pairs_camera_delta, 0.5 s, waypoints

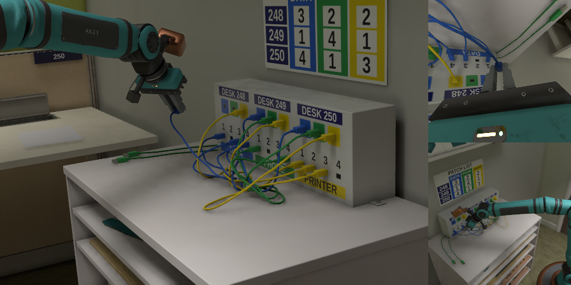R -92 -88 1593, 36 60 72, -87 -7 49, 13. Camera 436, -6 -97 -24

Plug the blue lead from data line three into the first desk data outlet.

position x=+67 y=-15 z=+37 rotation rx=+2.4 ry=+31.5 rz=+6.0 grip=-13
